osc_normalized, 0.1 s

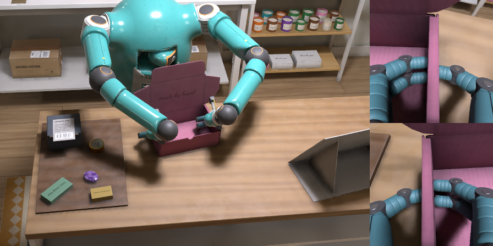R 462 -99 24, -72 -6 -69, -6 100 -1, 5, tips 0 -12 128, 12 9 132, -12 10 128. L 444 130 22, -69 -2 -72, -4 100 0, 5, tips 0 11 128, 12 -10 131, -12 -11 129. Base. Camera 1862 -443 1373, -71 24 -67, 28 96 5

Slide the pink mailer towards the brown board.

[0.000, 0.000, 0.000, 0.000, 0.000, 0.000, 1.00, 0.000, 0.000, 0.000, 0.000, 0.000, 0.000, 0.000, 0.000, 0.000, 0.000, 0.000, 0.000, 0.000, 0.000, 0.000, 1.00, 0.000, 0.000, 0.000, 0.000, 0.000, 0.000, 0.000, 0.000, 0.000, 0.005, -0.016, 0.003]
